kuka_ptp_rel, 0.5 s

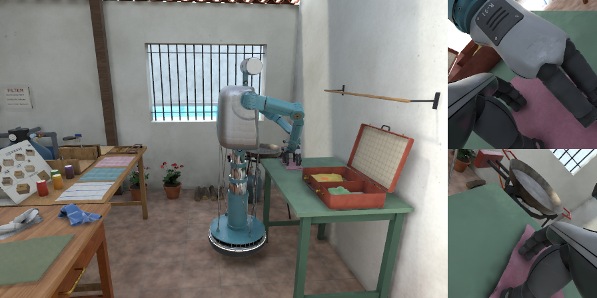R joints 85 3 -147 80 38 7 45, 372 6 20, 0 0 -100, -1 100 0, 60, tips 15 9 124, 21 84 125, 4 84 125. L joints 65 13 -104 58 114 -33 -65, 452 7 21, 1 0 -100, -1 100 0, 60, tips 15 -9 124, 21 -84 125, 4 -84 125. Torso joints 400. Base. Camera -248 -1891 682, 7 96 -27, 100 -7 0

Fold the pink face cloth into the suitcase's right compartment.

R: PTP_REL {A1 -0.17, A2 -0.07, A3 -0.07, A4 -0.28, A5 -0.02, A6 0.14, A7 0.00}
R: GRIP(44.6)
R: SET_thumb({thumb_x -0.2, thumb_y 5.1, thumb_z -0.1})
R: SET_index({index_x -0.1, index_y -7.4, index_z 0.0})
R: SET_middle({middle_x 0.1, middle_y -7.4, middle_z -0.1})
L: PTP_REL {A1 -0.31, A2 -0.14, A3 0.25, A4 -0.53, A5 0.12, A6 -0.15, A7 -0.51}
L: GRIP(45.3)
L: SET_thumb({thumb_x 0.0, thumb_y -4.8, thumb_z 0.0})
L: SET_index({index_x 0.0, index_y 7.3, index_z 0.0})
L: SET_middle({middle_x 0.1, middle_y 7.7, middle_z 0.0})
